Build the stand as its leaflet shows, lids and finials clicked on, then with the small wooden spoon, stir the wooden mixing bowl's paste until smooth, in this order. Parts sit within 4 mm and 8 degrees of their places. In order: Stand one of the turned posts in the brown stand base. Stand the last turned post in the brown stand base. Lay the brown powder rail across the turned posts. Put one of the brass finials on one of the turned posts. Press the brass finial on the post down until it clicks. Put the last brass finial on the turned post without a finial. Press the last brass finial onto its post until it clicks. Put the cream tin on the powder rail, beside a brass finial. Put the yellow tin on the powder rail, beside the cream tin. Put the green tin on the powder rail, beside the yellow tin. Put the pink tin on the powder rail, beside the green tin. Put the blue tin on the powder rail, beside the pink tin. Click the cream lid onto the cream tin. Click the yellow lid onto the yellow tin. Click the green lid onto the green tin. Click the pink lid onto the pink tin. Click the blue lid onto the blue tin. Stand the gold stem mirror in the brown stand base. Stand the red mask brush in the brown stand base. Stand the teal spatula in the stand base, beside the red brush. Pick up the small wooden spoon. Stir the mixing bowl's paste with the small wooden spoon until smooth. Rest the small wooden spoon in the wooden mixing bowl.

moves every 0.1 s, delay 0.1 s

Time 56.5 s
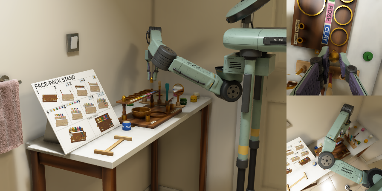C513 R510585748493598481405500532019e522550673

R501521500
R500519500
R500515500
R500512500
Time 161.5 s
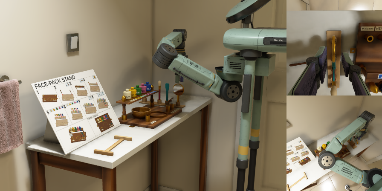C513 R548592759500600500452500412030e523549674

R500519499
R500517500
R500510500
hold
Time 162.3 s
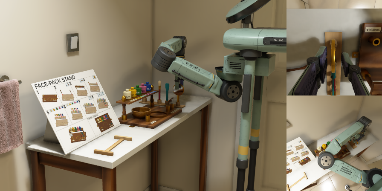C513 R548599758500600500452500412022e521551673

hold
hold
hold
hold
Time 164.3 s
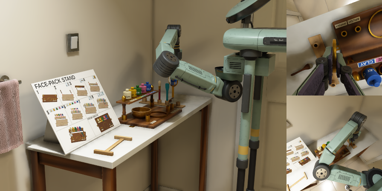C513 R537583738500600500422500437005e525555654

R481501463499519500500e519502462
R481501464500519500500e518506465
R480500463500520500500e521504465
R481499464500519500500e524499467
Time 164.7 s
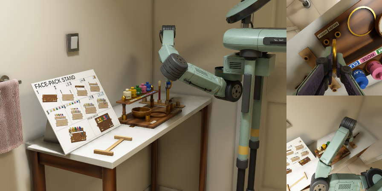C513 R529583723500600501408501461005e533556639

R481499463499519501500e527497468
R480500463499520501500e528496471
R480501464499520500500e528495475
R480500464500520500500e527496477
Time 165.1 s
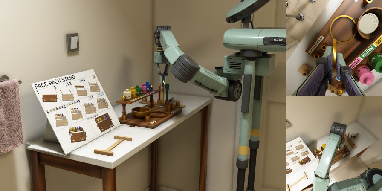C513 R521583708500600500401500487005e544555627

R480500463500520500500e527496479
R481500463500520500500e523501482
R481500463499519500500e521501485
R480500464499519501500e517503487
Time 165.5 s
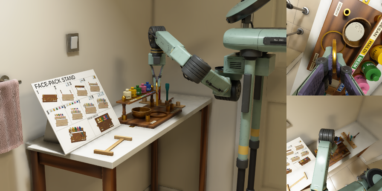C513 R513584693501600500401500515005e554555619

R480499463500520501500e518500488
R481500464500520500500e515501490
R484500470500518500500e513499493
R488502477499515500500e511498495
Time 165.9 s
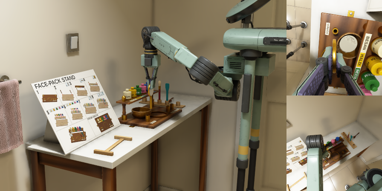C513 R505584678501600501409500541005e560556615

R492507485499509501500e508499496
R495512491
R497510496
R499504498
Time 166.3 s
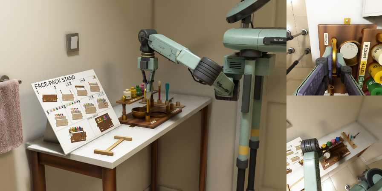C513 R503587674500600500412500548005e562557613

hold
hold
hold
R500505500
R501509500
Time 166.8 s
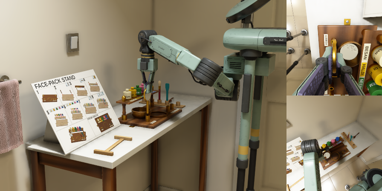C513 R503587674500600500412500548005e563557613

R501511500
R501509500
R500505500
hold
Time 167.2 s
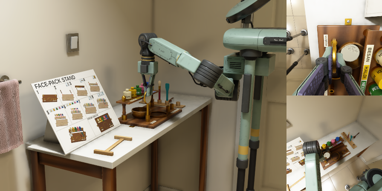C513 R503591674500600500412500548005e563559612

R500500500
hold
R500501500
R500506500
R500512500
R500514499
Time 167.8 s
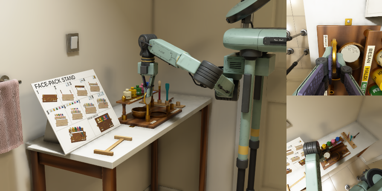C513 R503593674500600500412500548005e563560612

R500514500500500501514
R500509500
R500503500500500500500
hold
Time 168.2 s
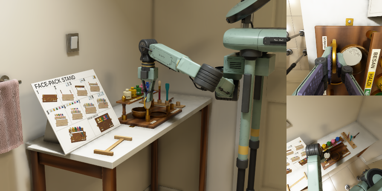C513 R503598674499600500412499548013e563563611

hold
hold
R500499500
R500491500
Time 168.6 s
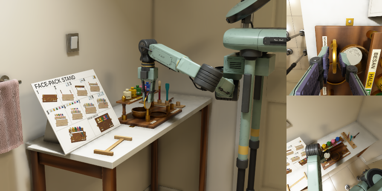C513 R503598674499600500412499548020e563562611

R500480500500500500516
R501471504
R502469510
R505477529
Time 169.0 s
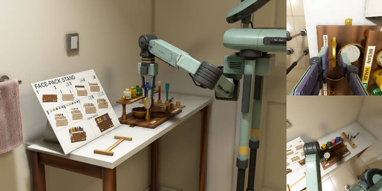C513 R503589675499600500412499548028e562557613

R508490547
R511498559e472488524
R511499559e467494527
R512498559e467492531
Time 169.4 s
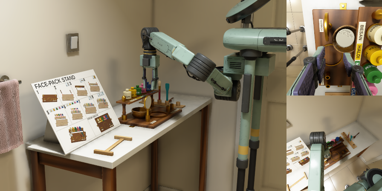C513 R507585694499600500412500548036e551552623

R511498558
R512498560
R511498560e470492540
R511498558e467499543
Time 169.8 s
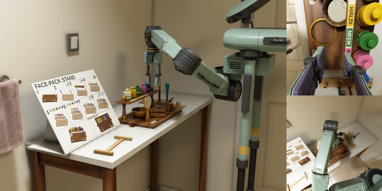C513 R512584718499600499412500548036e540547638

R511498558e470499546
R511498559e471502550
R511498560e475501553
R510499558
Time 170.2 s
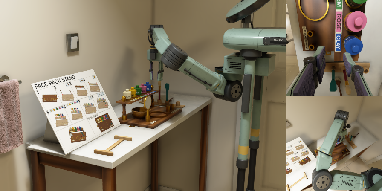C513 R516583742500600499412500548036e528547659

R511498558e484500554
R511498557e484507556
R509501552
R506507536
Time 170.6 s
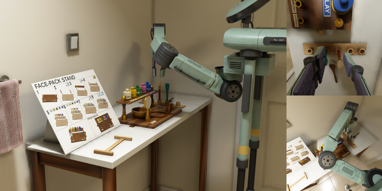C513 R521582765500600499412500548036e522547682

R504512519
R501510506
hold
hold
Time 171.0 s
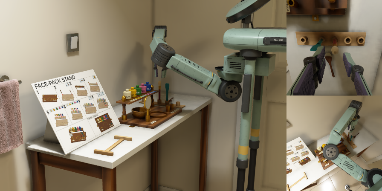C513 R522586773499600500412500548036e522548686

hold
R499500500
R499502500
R500508500
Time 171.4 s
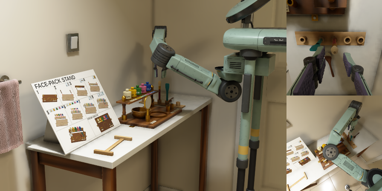C513 R522586773499600500412499548036e521548686

R500515500500500499500
R500519500
R499520500
R500521500
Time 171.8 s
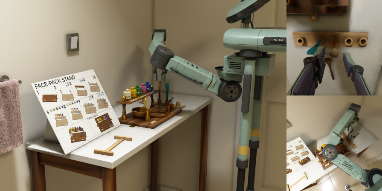C513 R522593773500600500412500548036e520551685

R500521500
R500519500
R499516500
R500509500
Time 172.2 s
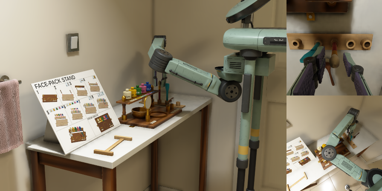C513 R522600773500600500412500548036e518555684

hold
hold
R500500500500500500474
hold
hold
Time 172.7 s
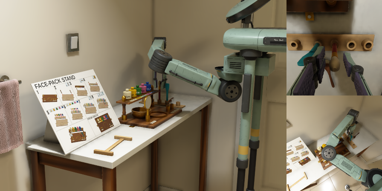C513 R522601773500600500412500548035e518555684

hold
hold
hold
hold
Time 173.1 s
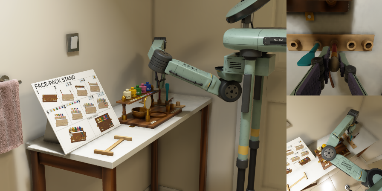C513 R522601773500600500412500548016e518555684

hold
R500498500
R500490500500500500492
R500480499
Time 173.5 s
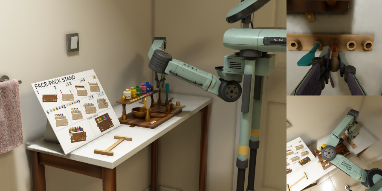C513 R522601773500600500412500548016e518555684

R501471496
R501469490
R504479472
R507492454
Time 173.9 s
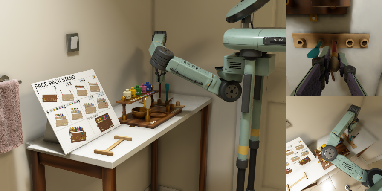C513 R523590770500600500412500548015e521550680

R509500443
R510501441
R510501440
R510501441
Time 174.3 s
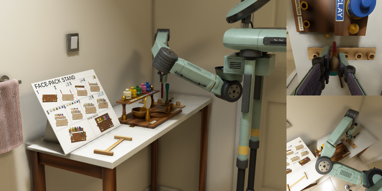C513 R526589748499600501412499548015e525553657

R510501443
R509501446
R507501457e524505460
R504501472e524493472
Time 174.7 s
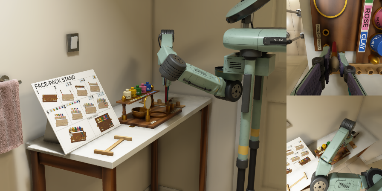C513 R530589725500600501412499548015e533558638

R502501485e517491484
hold
hold
hold
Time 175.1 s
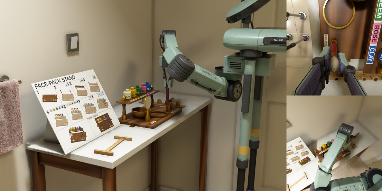C513 R531589720500600500412500548015e538556634

R501504500
R501509500
R501511500
R500509500
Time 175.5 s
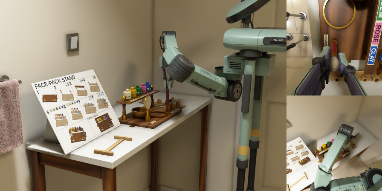C513 R531592720500600500412500548015e537557633

R500507500
hold
hold
R499503500
R499499500
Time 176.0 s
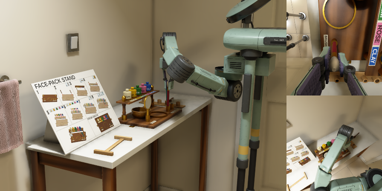C513 R531592720500600500412500548015e537557633

R500495500
R500492500
R500494500
hold
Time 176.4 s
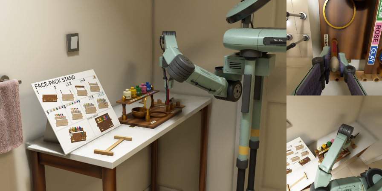C513 R531590720500600500412500548015e538556634

hold
R500504500500500499500
R500509500
R499511500501500499500
R499509499
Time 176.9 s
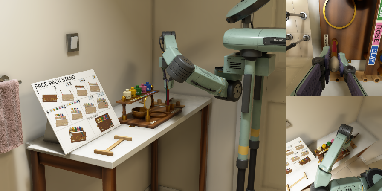C513 R531592720501600500412501548015e537558633

R500505499
hold
hold
hold
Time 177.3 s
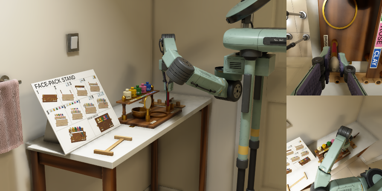C513 R531594720501600501412501548015e537559633

R500506500
R500513501
R500516500
R500514500500500500517
R500509500
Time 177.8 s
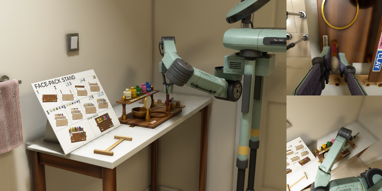C513 R531599720502600501412501548015e536561632

hold
hold
hold
hold
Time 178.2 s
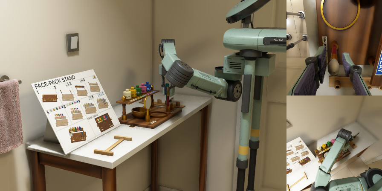C513 R531600720502600501412501548032e536562632

R500498500
R500491500
R500481500
R500471500
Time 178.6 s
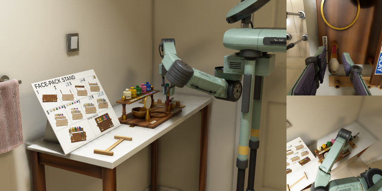C513 R531598720501600501412501548032e537560632

R500467501500501500492
R500472506500505500500
R501480512499510500500
R501491517499515500500
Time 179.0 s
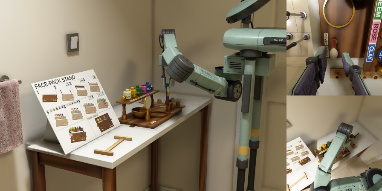C513 R531586721501600501414501551025e536555637

R501498519500518500500
R500502520501520500500
R501502521500520500500
R501502521500520501500e487502521
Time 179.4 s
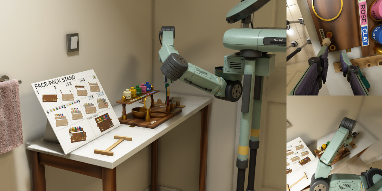C513 R531585729502600501430501572024e529557646

R501503521500520501500
R501503521501520500500e490500520
R501503521500520500500e496491517
R501502521500520501500e496491517
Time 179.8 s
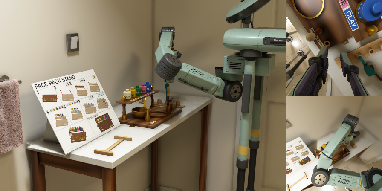C513 R532586738502600500453501588024e525555654

R501501521501519501500e493498520
R501502522501520500500
R501503521500520500500
R501502521500519500500
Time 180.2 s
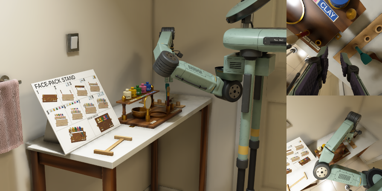C513 R532587746501600500480500598024e522556663

R501502521501519500500
R501502521501520500500
R501502522500520501500e497497520
R502502522500519501500e501489517
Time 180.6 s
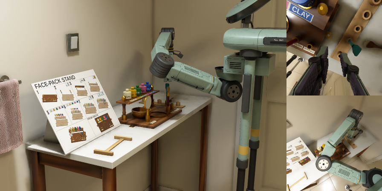C513 R532588755501600500508500600024e519558672

R501502521500520501500e500492518
R501502520501519500500e497501519
R500503519501518500500
R501502515501514500500
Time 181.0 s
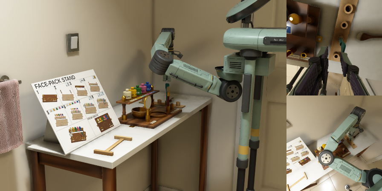C513 R533588764500600500535500594024e518556680

R501501510500509500500
hold
hold
hold
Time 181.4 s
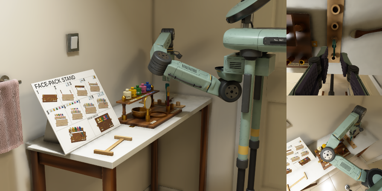C513 R533589767500600500545500589024e517557683

hold
hold
R500508500500503500500
R500517500500504500500
R500523500500503500500
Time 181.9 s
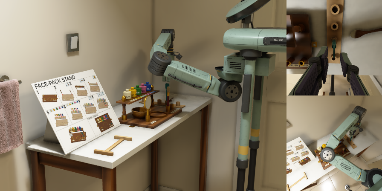C513 R533592767500600500548500588024e517559683

R500523500
R500521500
R500518500
R500510500
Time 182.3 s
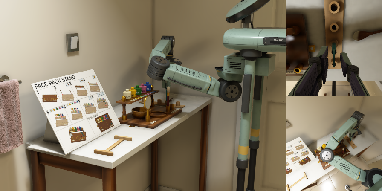C513 R533601767500600500548500588024e515564682

R500504500
hold
R500500500500500500476
hold
hold
